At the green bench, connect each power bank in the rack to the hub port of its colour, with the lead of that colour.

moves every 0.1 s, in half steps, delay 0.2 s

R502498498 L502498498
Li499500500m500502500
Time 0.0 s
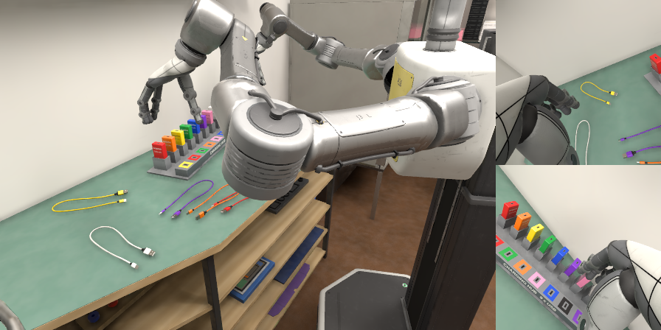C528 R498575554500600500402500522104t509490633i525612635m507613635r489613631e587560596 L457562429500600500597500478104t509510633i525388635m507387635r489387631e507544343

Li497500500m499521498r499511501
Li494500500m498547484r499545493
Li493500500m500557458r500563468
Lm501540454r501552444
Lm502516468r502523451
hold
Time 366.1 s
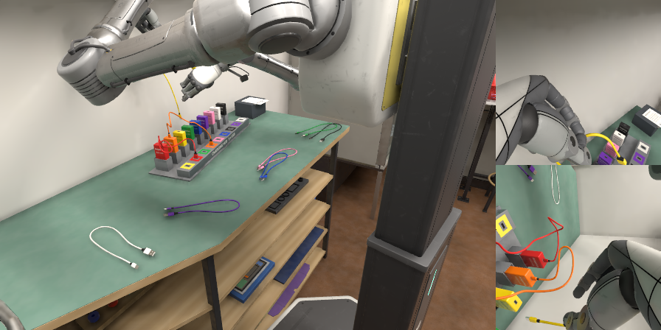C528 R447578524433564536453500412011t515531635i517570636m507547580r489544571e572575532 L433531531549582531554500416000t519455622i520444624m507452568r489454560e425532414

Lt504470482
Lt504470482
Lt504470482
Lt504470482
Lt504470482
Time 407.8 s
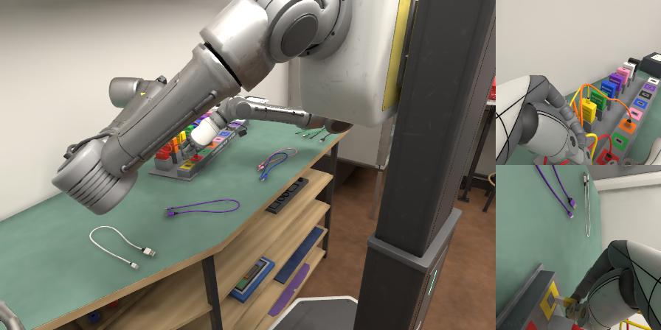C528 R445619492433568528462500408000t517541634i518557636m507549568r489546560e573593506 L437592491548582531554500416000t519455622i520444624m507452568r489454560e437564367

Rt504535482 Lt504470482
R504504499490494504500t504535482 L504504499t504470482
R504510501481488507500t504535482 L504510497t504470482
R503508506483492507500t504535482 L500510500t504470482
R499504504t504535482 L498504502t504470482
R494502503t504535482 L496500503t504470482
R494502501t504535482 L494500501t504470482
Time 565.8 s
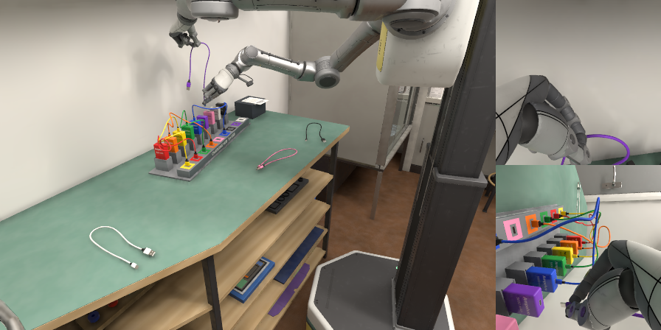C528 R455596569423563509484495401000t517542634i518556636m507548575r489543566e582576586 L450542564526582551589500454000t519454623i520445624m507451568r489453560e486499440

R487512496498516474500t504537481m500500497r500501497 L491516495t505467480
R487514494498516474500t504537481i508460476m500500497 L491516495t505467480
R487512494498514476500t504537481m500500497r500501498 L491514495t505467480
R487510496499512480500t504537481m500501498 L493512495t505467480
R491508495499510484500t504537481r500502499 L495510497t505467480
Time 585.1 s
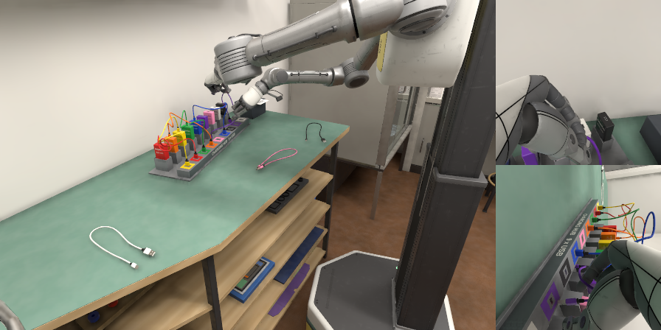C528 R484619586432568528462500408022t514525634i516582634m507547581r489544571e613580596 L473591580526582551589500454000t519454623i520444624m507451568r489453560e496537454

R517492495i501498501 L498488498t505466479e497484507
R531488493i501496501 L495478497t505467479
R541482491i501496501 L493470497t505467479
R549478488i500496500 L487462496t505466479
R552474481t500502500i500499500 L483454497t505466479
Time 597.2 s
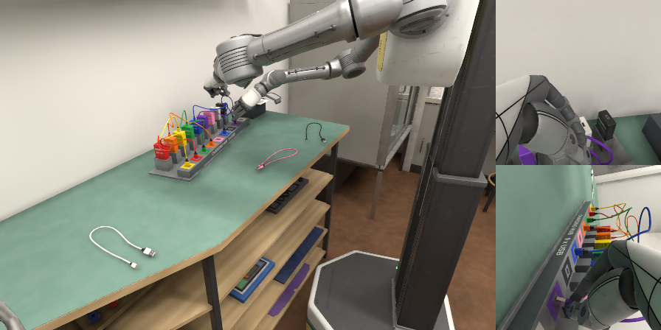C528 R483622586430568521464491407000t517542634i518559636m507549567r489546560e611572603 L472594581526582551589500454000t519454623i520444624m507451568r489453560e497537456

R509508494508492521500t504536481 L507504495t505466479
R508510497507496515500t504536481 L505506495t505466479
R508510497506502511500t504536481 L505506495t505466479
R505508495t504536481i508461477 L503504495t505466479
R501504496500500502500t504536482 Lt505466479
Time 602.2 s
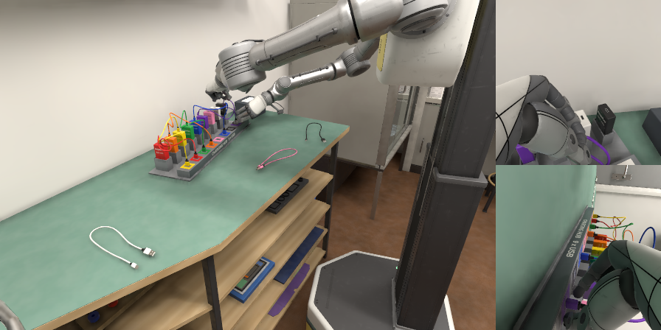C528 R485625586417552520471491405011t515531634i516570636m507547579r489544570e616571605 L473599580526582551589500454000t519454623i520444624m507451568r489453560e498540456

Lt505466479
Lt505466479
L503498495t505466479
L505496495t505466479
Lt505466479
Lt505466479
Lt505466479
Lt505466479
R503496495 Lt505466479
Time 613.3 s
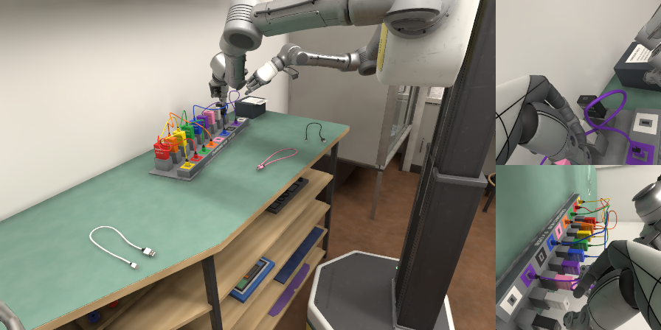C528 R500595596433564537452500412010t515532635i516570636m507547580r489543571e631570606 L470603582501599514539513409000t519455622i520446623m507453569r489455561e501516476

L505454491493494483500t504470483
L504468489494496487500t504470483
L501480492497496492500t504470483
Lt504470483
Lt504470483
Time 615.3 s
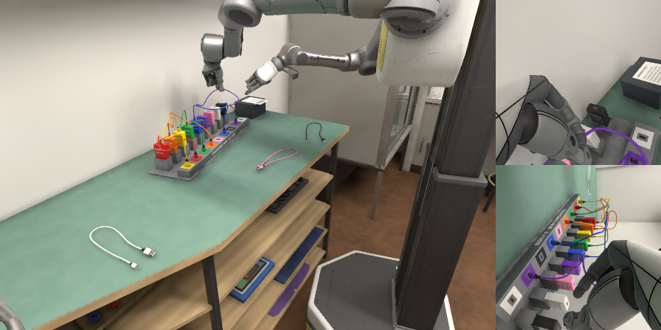C528 R500595596433564537452500412010t515532635i516570636m507547580r489543571e631570606 L469590581518598510547500412000t519455622i520446623m507452568r489453560e502504478

R509454480 L490472489512482488500t504470483
R504444473e485494507 L488466486516478485500t504470483
R496436466e470496505 L486462486517474483500t504470483
R485434460e456496505 L486462486517474481500t504470483
R477440459e446496503 L488462488517474481500t504470483
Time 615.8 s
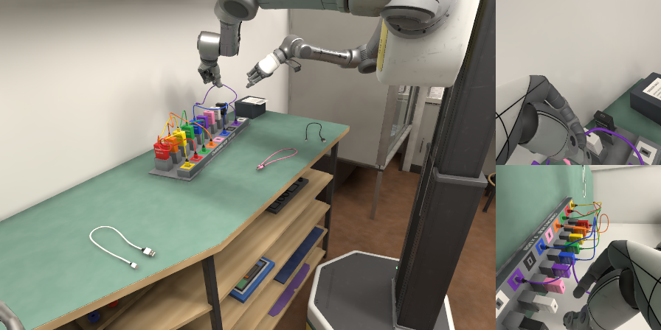C528 R502587593433564537452500412010t515532635i516570636m507547580r489543571e630569608 L467585581524595519557502418000t519455622i520446623m507452568r489453560e500498475

R472450464e443496501 L488462486517474481500t504470483
R475462470e447498499 L490462487517474481500t504470483
R482474477e461498498 L492466487515476483500t504470483
R487482484e473498498 L492472489512480488500t504470483e507484503
R494488489e486498498 L496480490509486490500t504470483e497496496
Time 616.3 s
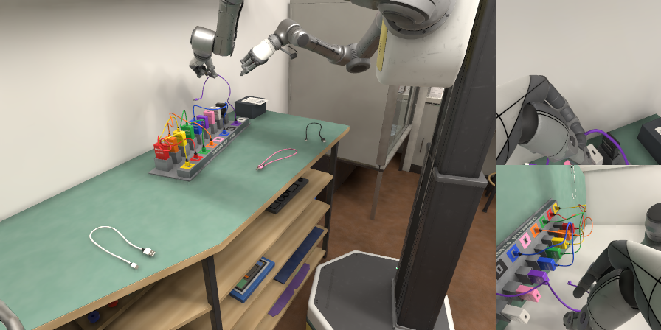C528 R496571582433565537452500412010t515532635i516570636m507547580r489543571e618568608 L462573579534583544578502437000t519455622i520446623m507452568r489453560e504483479

R499496494e494500499 L497486492505492495500t504470483e497502496
Re498500500 Lt504470483
Lt504470483
Lt504470483
Lt504470483
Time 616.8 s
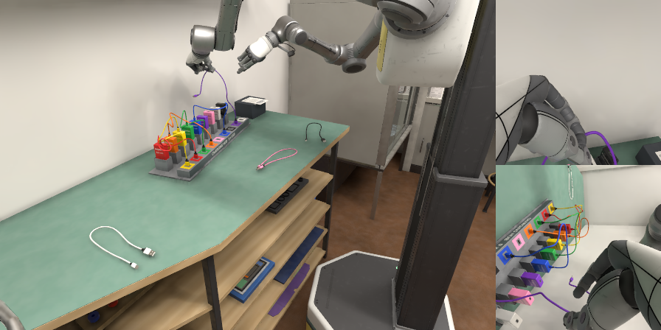C528 R494569580433564537452500412010t515532635i516570636m507547580r489543571e614568608 L459569578534577554585500447000t519455622i520446623m507452568r489453560e506479479

Lt504470483
Lt504470483
Lt504470483
Lt504470483
Lt504470483
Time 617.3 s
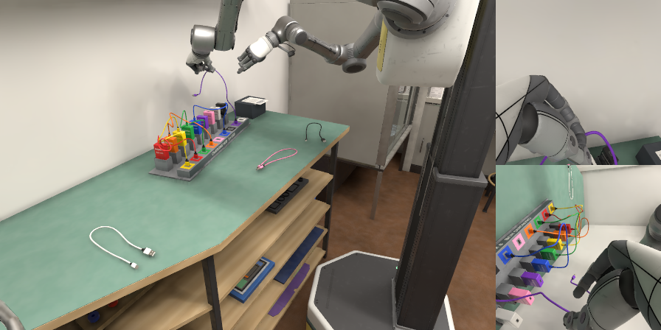C528 R494569581433564537452500412010t515532635i516570636m507547580r489543571e614568608 L459569578534577554584500446000t519455622i520446623m507452568r489453560e506478479

Lt504470483
Lt504470483
Lt504470483
R510500496498500502500 Lt504470483
R520504497496500503500 Lt504470483
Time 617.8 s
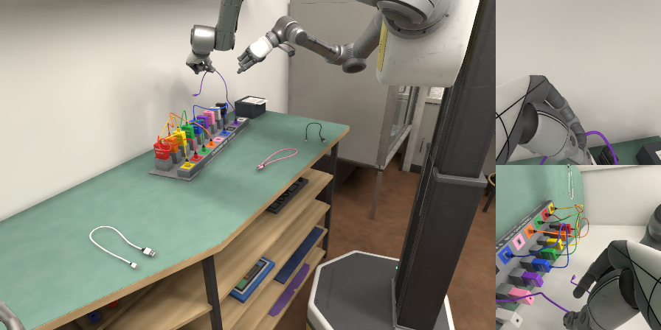C528 R494569581433564537452500412010t515532635i516570636m507547580r489543571e614568608 L459569578534577554584500446000t519455622i520446623m507452568r489453560e506479479

R532510499493500505500 Lt504470483
R544516499489502510500 Lt504470483
R557522499486504512500 Lt504470483
R562528498482504513500e592530467 Lt504470483
R562532494478504516500e594530458 L510498496501500496500t504470483
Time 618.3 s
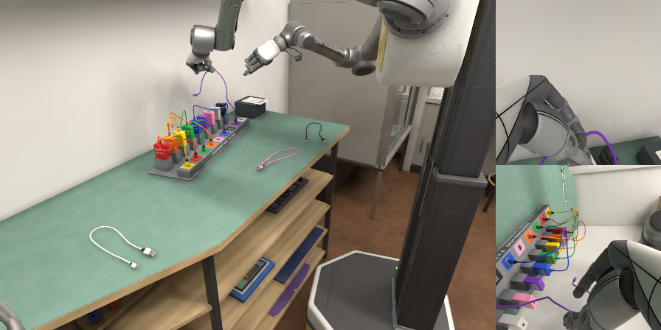C528 R502572581430563533452491413010t515532635i516570636m507547580r489543571e624571606 L459569578534577554584500446000t519455622i520446623m507452568r489453560e506478479

R555532491477504518500e592528455 L516502497503500493500t504470483
R540530487475504520500 L524504496504502489500t504470483
R526528486475506520500 L532506499505506483500t504470483
R509526482475506520500 L542508499508508476500t504470483
R494524479473506521500 L552510498512508472500t504470483
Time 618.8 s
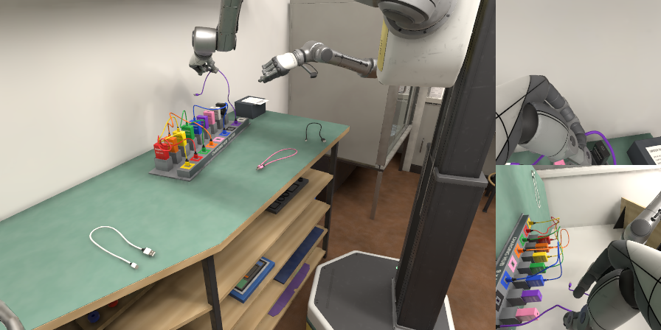C528 R515580579422558523452467419010t515532635i516570636m507547580r489543571e650578595 L463569578538574555584497446000t519455622i520446623m507452568r489453560e504480477

R486522476473504521500 L559512499511508470500t504470483
R484522476473504521500 L561512500511508470500t504470483
R484520476473506521500 L561510500513508469500t504470483
R482520475473506521500 L559510499511508470500t504470483
R481520473473506521500 L552508496510508474500t504470483
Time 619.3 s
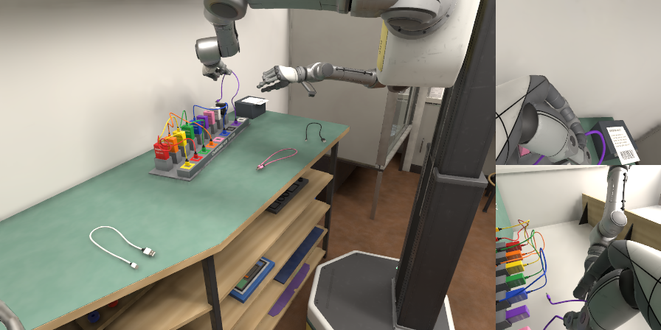C528 R513587573411545513458436435010t515532635i516570636m507547580r489543571e655584586 L479573579561555557576479438000t519455622i520446623m507452568r489453560e492498460

R482520475473506521500 L544506497509508478500t504470483
R484520478475504520500e461484537 L532504499508506485500t504470483
R487518480479504518500e460490527 L520502499504502489500t504470483
R487512484482504515500 L512500498t504470483
R490508486486502510500 L508498497502502498500t504470483
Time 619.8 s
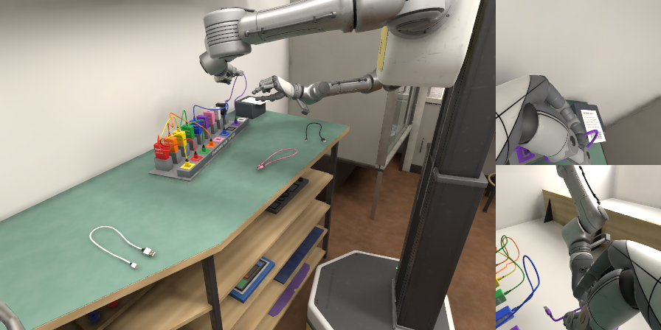C528 R507592567405529509470415456010t515532635i516570636m507547580r489543571e649583589 L490575579574537556567470432000t519455622i520446623m507452568r489453560e490521451

R494506487489502508500 Lt504470483
R496502490493502505500 Lt504470483
R499500494 Lt504470483
Lt504470483
R502498498 Lt504470483
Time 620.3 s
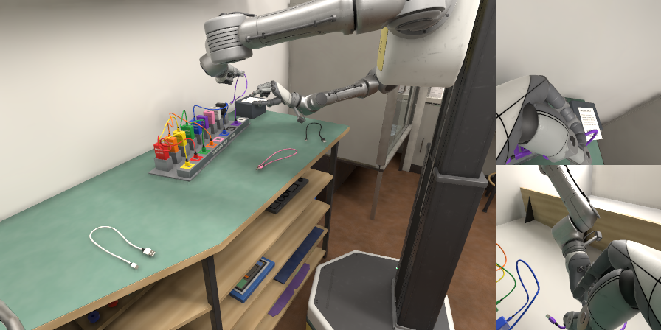C528 R505595564403522508476409467010t515532635i516570636m507547580r489543571e643585588 L491575579575536556566469432000t519455622i520446623m507452568r489453560e491524451

Lt504470483
Lt504470483
Lt504470483
Lt504470483
Lt504470483
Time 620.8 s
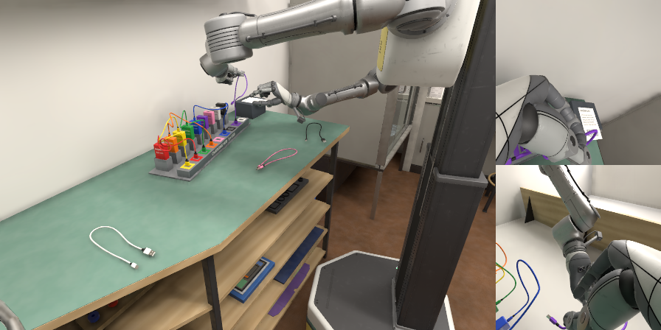C528 R505595564403522508476409467010t515532635i516570636m507547580r489543571e643585588 L491575580575536556566469432000t519455622i520446623m507452568r489453560e491524451

Lt504470483
Lt504470483
R500498498500498502500 Lt504470483
R496500501496494501500 Lt504470483
R488500504492490499500 Lt504470483
R477502508488482500500 Lt504470483
R470502513484476499500 Lt504470483
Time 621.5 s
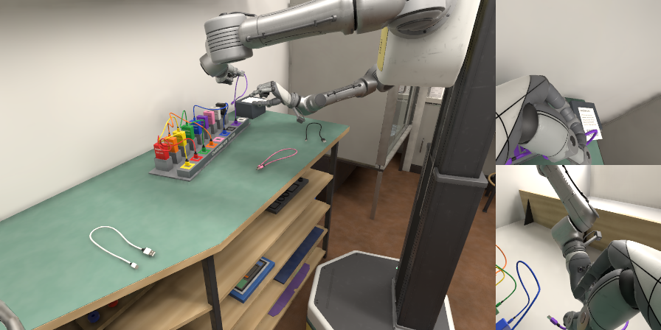C528 R504595564403522505477408468010t515532635i516570636m507547580r489543571e642584590 L491575579575536556566469432000t519455622i520446623m507452568r489453560e491524451

R466504516481474497500 Lt504470483
R466504516479472497500 Lt504470483
R466504516480472499500 Lt504470483
R466504514484476499500 Lt504470483
R467502507488482498500 Lt504470483
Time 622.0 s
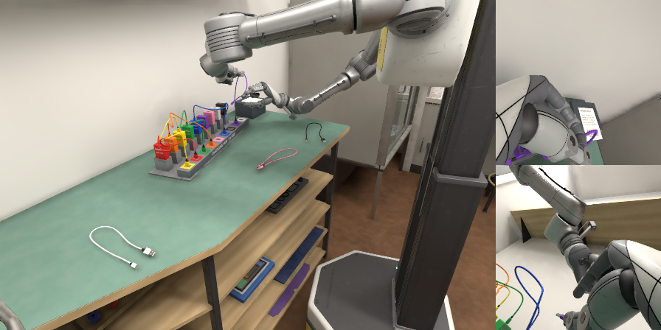C528 R495596568405522478483404480010t515532635i516570636m507547580r489543571e626575603 L491575580575536556566469432000t519455622i520446623m507452568r489453560e491524451

R468502501492488499500 Lt504470483
R469502497 Lt504470483
R473502496 Lt504470483
R481502495 Lt504470483
R491500495 Lt504470483
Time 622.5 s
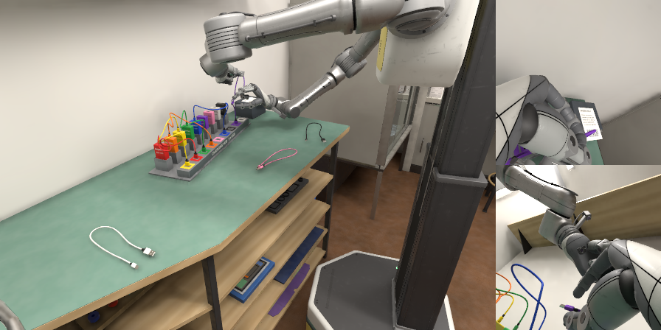C528 R486598569409519464485402486010t515532635i516570636m507547580r489543571e611571604 L491575580575536556566469432000t519455622i520446623m507452568r489453560e491524451

R497498496500500500500 Lt504470483
Lt504470483
Lt504470483
Lt504470483
L504496497t504470483
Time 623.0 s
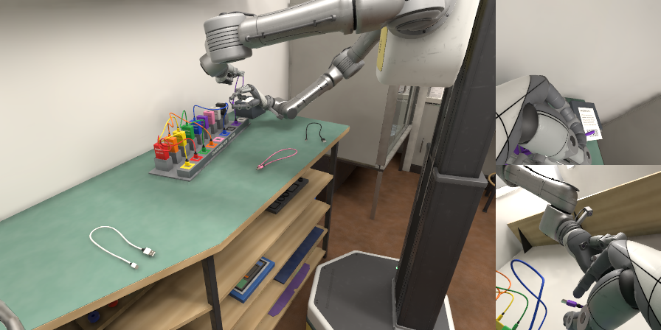C528 R484598569409519464485402486010t515532635i516570636m507547580r489543571e608572603 L491575580575536556566469432000t519455622i520446623m507452568r489453560e491524451

R502494498501500504500 L504492497t504470483
R502488498504498510500 L504486497t504470483
R502480498507496517500 L501476496t504470483
R502474498508496523500 L501470496t504470483
R502474498508496525500e465498494 L501470496t504470483
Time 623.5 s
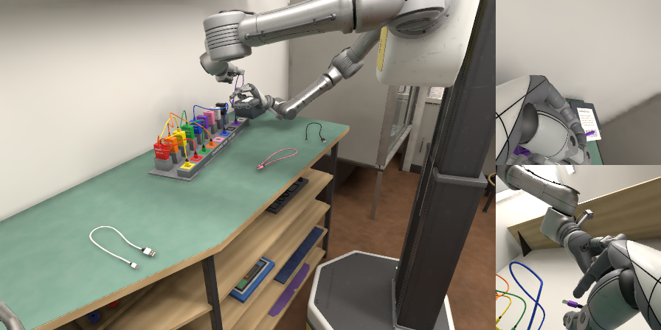C528 R484596569408515464490402484010t515532635i516570636m507547580r489543571e607572603 L491573580575536556566469432000t519455622i520446623m507452568r489453560e491523451

R502476498508494523500 L504472497t504470482
R500480498505496517500 L504478497t504470482
R500486498502498512500 L502484498t504470483
Lt504470483
L503496495t504470483
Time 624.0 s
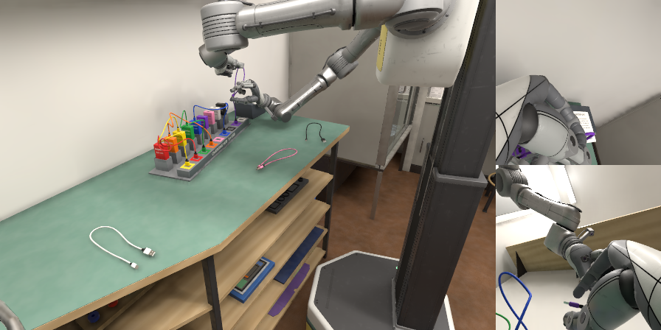C528 R484590569408500461510403478010t515532635i516570636m507547580r489543571e601571602 L491566580575536556566469432000t519455622i520446623m507452568r489453560e489517450

Lt504470483
Lt504470483
Lt504470483
Lt504470483
Lt504470483
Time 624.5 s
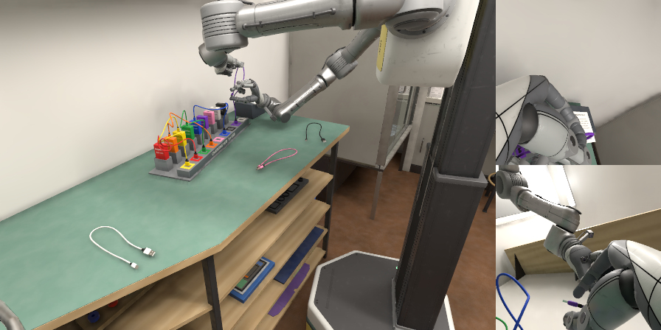C528 R484590569408498461511403478010t515532635i516570636m507547580r489543571e600571601 L491566580575536556566469432000t519455622i520446623m507452568r489453560e489517450

Lt504470483
R504498499t500502500i500498500 Lt504470483
Rt501505500i500495500 Lt504470483
Rt501506500i501494500 Lt504470483
Rt501506500i501493500 Lt504470483
Rt501505500i501494500 Lt504470483
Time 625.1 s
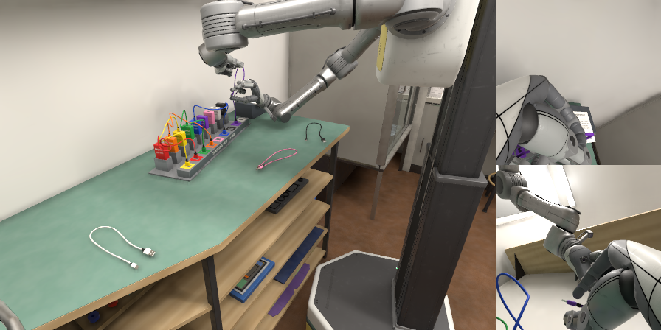C528 R484590569408498461511403478007t516534635i517568636m507547580r489543571e601571602 L491566580575536556566469432000t519455622i520446623m507452568r489453560e489517450

Rt501505500i501494500 Lt504470483
Rt501505500i500494500 Lt504470483
Rt501511496i502487495m500500499r500500499 Lt504470483
Rt503527489i505472487m500500497r500500497 Lt504470483
Rt505539480i508461478m500500496 Lt504470483
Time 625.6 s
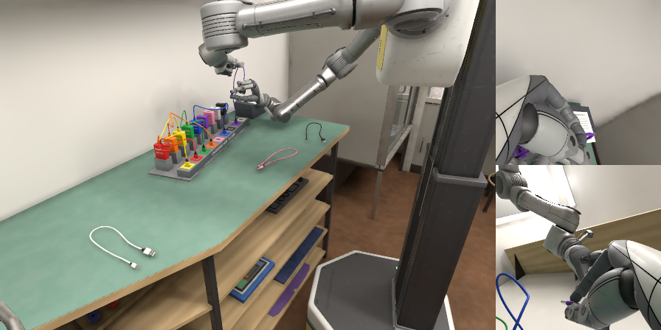C528 R484590569408498461511403478000t517541635i518561637m507547580r489543571e601571601 L491566580575536556566469432000t519455622i520446623m507452568r489453560e489517450

Rt505539479i508461477r500500497 Lt504470483
Rt505539479m500500497r500500497 Lt504470483
Rt505538480m500500497r500500497 Lt504470483
Rt505538480i508460477m500500497r500501497 Lt504470483
Rt505538480m500500497r500501497 Lt504470483
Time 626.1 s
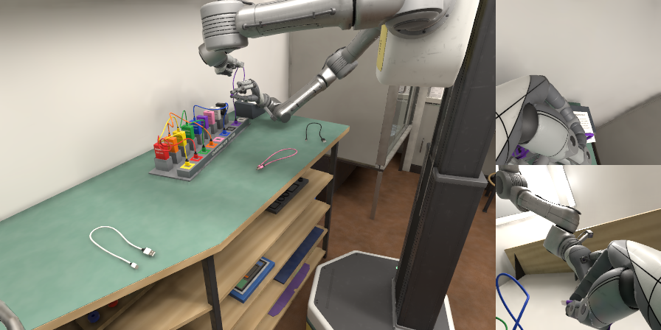C528 R484590569408498461511403478000t517544634i518558636m507547576r489543567e601571601 L491566580575536556566469432000t519455622i520446623m507452568r489453560e489517450

Rt505538480m500500497r500501497 Lt504470483
Rt505536480m500500497r500501497 Lt504470483
Rt505536480i509458476m500500497 Lt504470483
Rt505536480m500501497r500501498 Lt504470483
Rt505536480r500502499 Lt504470483
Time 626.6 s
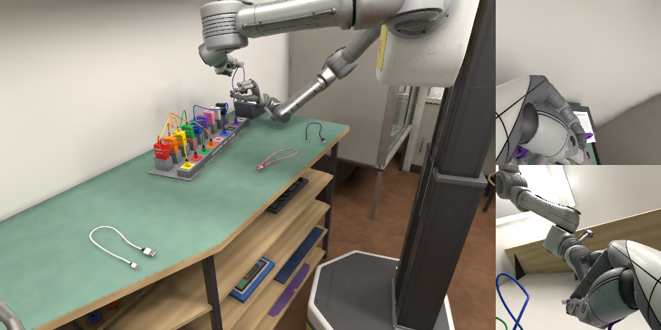C528 R484590569408498461511403478000t518546634i517560637m507547571r489545562e601571601 L491566580575536556566469432000t519455622i520446623m507452568r489453560e489517450

Rt505536480m500501499 Lt503472484i506525480
Rt505536480 Lt501486493i503511491m500500502r500502503
Rt505536480 Lt497512500i498486500m499501505r500503507
Rt505536480 Lt496525501i497473502m499501510r500500508
Rt505536480 Lt495529502i496469503r500502507
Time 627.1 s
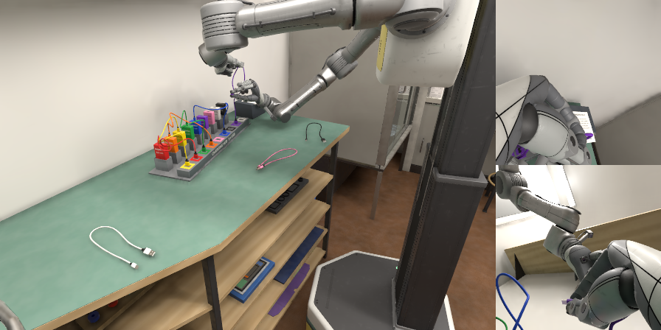C528 R484590569408498461511403478000t518546634i517560637m507548568r489547560e601571601 L491566580575536556566469432000t519456622i520445622m507452569r489454562e489517450

Rt505536480 Lt497518501i498481501m500500505r500501505
Rt505536480 Lt499506500i499494500m500500503
Rt505536480 Li500501500
Rt505536480 L501496496t500502502i500500502
Rt505536480 L494492489i500498503
Rt505536480 L483486481t499502502
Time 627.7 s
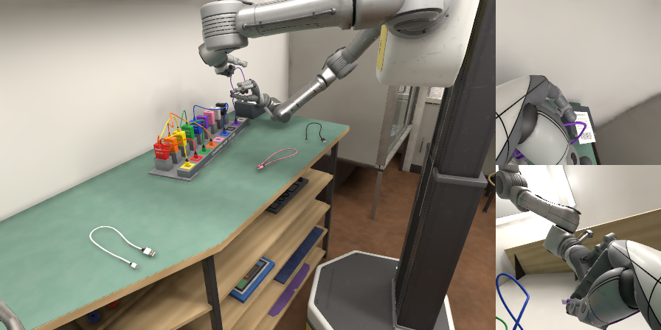C528 R484590569408498461511403478000t518546634i517560637m507548568r489547560e601571601 L491566580575536556566469432032t514483623i516415624m507453579r489456571e489517450

Rt505536480 L471480474
Rt505536480 L464470467t500501501
Rt505536480 L462454464e493488473
Rt505536480 L462446466
Rt505536480 L469450473
